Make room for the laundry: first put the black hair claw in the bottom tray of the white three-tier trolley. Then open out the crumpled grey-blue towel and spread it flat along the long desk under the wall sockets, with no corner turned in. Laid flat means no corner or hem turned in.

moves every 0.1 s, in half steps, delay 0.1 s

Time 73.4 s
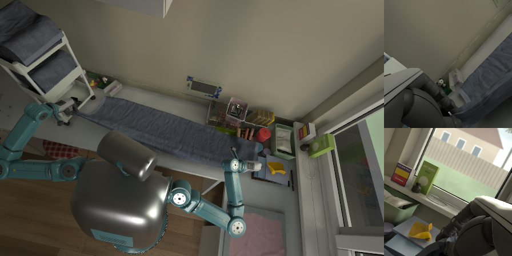C561 R626746329548585524588456480000t505542622i522548625m505562624e587743254 L371744392506598517466518408001t514469625i521453625m503453626e327733306

R496516480500508509500e495494487 L492518481500516500500
R492532459500514516500e488494474 L483534464502530499500
R489536449500518516500e485504472 L479542457503534496500
R490538448500520516500e483512477 L480542459503536496500
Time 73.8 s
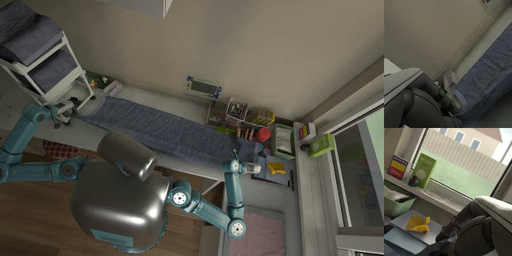C561 R625749324544587522589461476000t505542622i522547625m505562624e586742251 L370748388508598516456518412001t514469625i521453625m503453626e328736301

R489538451500518516500e482504471 L482542458503536496500
R489536451500518516500e485486467 L481540456504536498500e514534467
R489538449500518516500e484478466 L480540459504536498500e513530475
R489538451498518517500e482476467 L481542460502536499500e512526480
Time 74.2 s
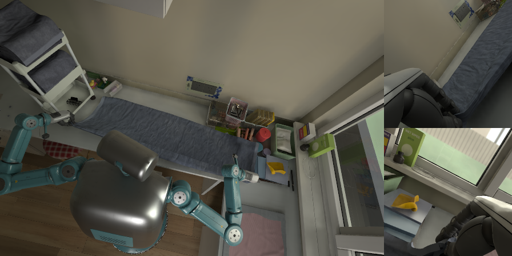C561 R623757313536592516589472464000t505542622i522547624m505562624e582743245 L366757379515598516435522427001t515469625i521452625m503453626e331743291

R491536450499518519500e486474469 L480542459502536499500
R491538450501520518500e482470471 L482540458501536497500
R491538455501522515500e485466472 L484540461503534496500
R491536457502524517500e488470482 L483538464503532496500
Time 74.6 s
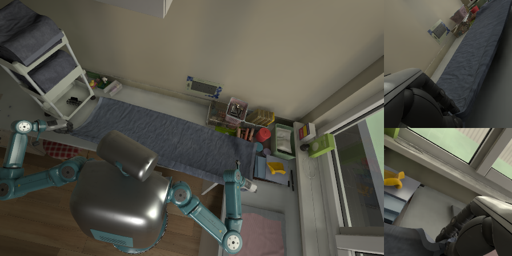C561 R620766302526596512586483451000t504542622i522546624m505562623e578737238 L363766370521597513419525447001t515468625i521452625m503453626e333748287

R491534457503526519500e490476485 L483538464502530495500
R492534459505528518500e490478485 L486538466502528492500
R492534459504530516500e492480489 L487536468502528492500
R492536459505532518500e493482490 L487536468502526492500
